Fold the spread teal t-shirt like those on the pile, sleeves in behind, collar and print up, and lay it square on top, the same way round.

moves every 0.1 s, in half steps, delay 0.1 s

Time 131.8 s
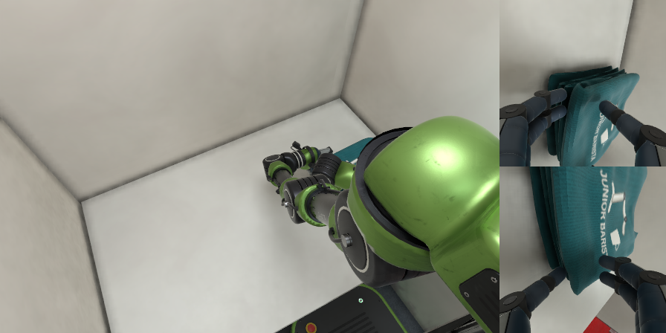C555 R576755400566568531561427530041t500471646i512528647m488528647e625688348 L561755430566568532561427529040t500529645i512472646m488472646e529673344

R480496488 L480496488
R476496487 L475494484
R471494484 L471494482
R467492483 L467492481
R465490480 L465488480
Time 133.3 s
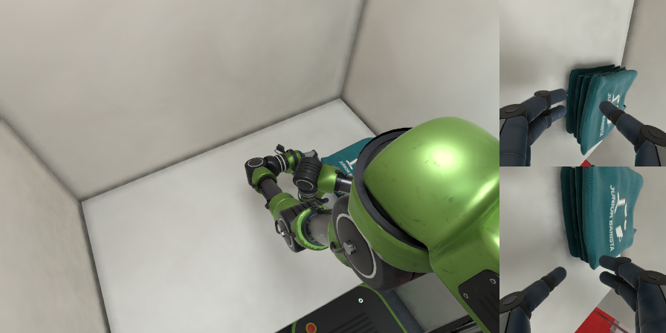C555 R561750393566568531561427530041t500471646i512528647m488528647e615686350 L547750423566568532561427529040t500529645i512472646m488472646e526680332

hold
hold
hold
L502500500
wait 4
R501492496502500502500t500492500i500508500m500508500 L500490498500500502500t500508500i500492500m500491500
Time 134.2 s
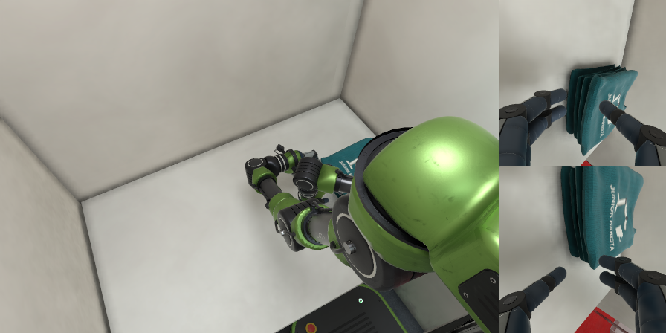C555 R561750393566568531561427530041t500471646i512528647m488528647e615686350 L547750424566568532561427529040t500529645i512472646m488472646e526679332

R501482494501498506500t500483500i500517500m500517500 L498482498499500504500t500517500i500483500m500483500
R502472492502498509500t500476500i500524500m500524500 L497474497498500508500t500524500i500476500m500475500
R502466492502498511500t500473500i500527500m500527500 L495468497496500507500t500527500i500473500m500473500
R502462490501498513500t500475500i500523500m500524500 L492462498496500509500t500525500i500472500m500472500
R502458490501496515500t500480500i500522499m500522499 L492460498496500509500t500520500i500478499m500478499
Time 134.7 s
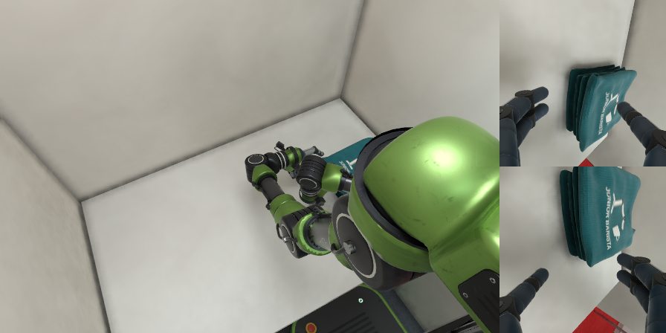C555 R561744392561572533566431530110t500435646i512562647m488562647e619687348 L545745423563572530565430531112t500565646i512435647m488435647e528682328

R504452491501496515500t500486499 L492454500496500511500t500513499i500486499m500486499
R506450489503496517500i500509499m500508499 L492452500493500513500t500507499
R507446487503496517500i500503500m500503500 L494448501493500513500
R509446488502496519500 L496446501493500513500t500502500
R511444488502496519500 L500444502493500515500
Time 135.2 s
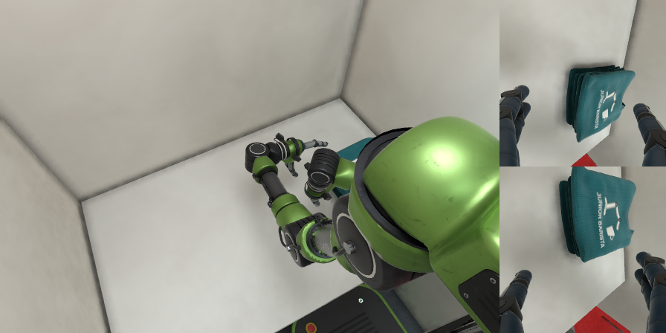C555 R561734390551578536573439531126t500425645i512574646m488574646e626689345 L543735424557578527570437534126t500575645i512426646m488426646e530683324

R515444487502496521500 L501444504493500515500
R517442487504496521500 L501442506493500515500
R521444488503496523500 L503442507493502515500
R523444489504496521500 L503442507495502515500
R524446491504496521500 L505444507495502515500
